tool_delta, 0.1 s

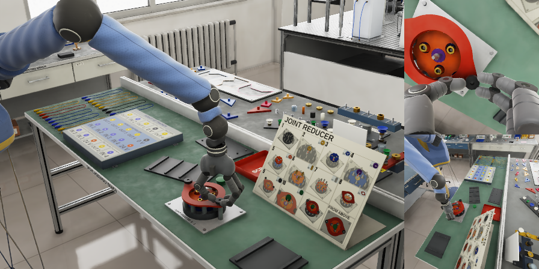R 10 830 1300, 1 100 0, 93 -1 -38, 20, tips 0 -23 159, 15 20 161, -15 18 160. Base. Camera 905, -2 41 91, 100 6 0

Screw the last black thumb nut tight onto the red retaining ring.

R500500502500500500506t500497500i500504500m500504500
